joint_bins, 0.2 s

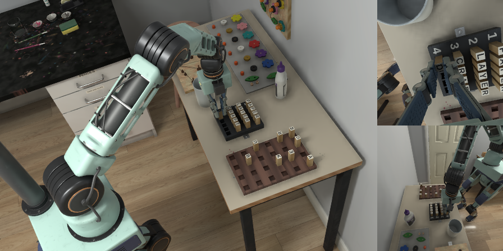R joints -3 54 27 89 -31 46 -31, 539 204 58, -1 0 -100, 96 -27 -1, 13. Torso joints 315. Base. Camera 95 -621 1126, 23 60 -76, 83 -54 -17

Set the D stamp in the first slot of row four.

128 129 127 128 128 127 128 14 128 128 128 128
